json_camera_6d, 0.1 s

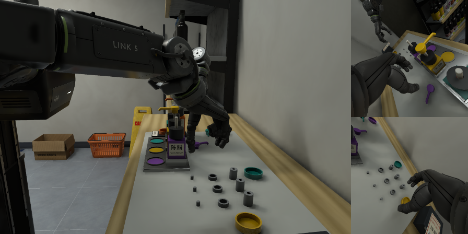R 66 59 529, 0 97 24, 88 -11 47, 59, tips 13 3 104, 20 75 105, 5 75 105, -8 33 55, -17 32 50. L 68 -34 914, -1 97 24, 14 -23 96, 42, tips 12 -12 104, 20 -66 105, 6 -67 105, -8 -34 55, -18 -33 50. Base. Camera 1217, 0 -97 -24
{"right": {"position": [0.066, 0.059, 0.529], "rotation": [-0.479, -0.211, 0.852, 0.878, -0.114, 0.465], "gripper": 0.059, "thumb": [0.013, 0.003, 0.104], "index": [0.020, 0.075, 0.105], "middle": [0.005, 0.075, 0.105], "ring": [-0.008, 0.033, 0.055], "little": [-0.017, 0.032, 0.050]}, "left": {"position": [0.068, -0.034, 0.914], "rotation": [-0.989, -0.047, 0.137, 0.144, -0.231, 0.962], "gripper": 0.042, "thumb": [0.012, -0.012, 0.104], "index": [0.020, -0.066, 0.105], "middle": [0.006, -0.067, 0.105], "ring": [-0.008, -0.034, 0.055], "little": [-0.018, -0.033, 0.050]}, "base": [0.000, 0.000, 0.000]}

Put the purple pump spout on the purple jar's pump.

{"right": {"position": [0.066, 0.059, 0.529], "rotation": [-0.479, -0.211, 0.852, 0.878, -0.114, 0.465], "gripper": 0.060, "thumb": [0.013, 0.003, 0.104], "index": [0.020, 0.075, 0.105], "middle": [0.005, 0.074, 0.105], "ring": [-0.008, 0.033, 0.055], "little": [-0.017, 0.032, 0.050]}, "left": {"position": [0.078, 0.026, 0.934], "rotation": [-0.987, -0.043, 0.155, 0.161, -0.235, 0.959], "gripper": 0.041, "thumb": [0.013, -0.012, 0.104], "index": [0.020, -0.067, 0.105], "middle": [0.006, -0.067, 0.105], "ring": [-0.008, -0.034, 0.056], "little": [-0.018, -0.033, 0.050]}, "base": [0.000, 0.000, 0.000]}
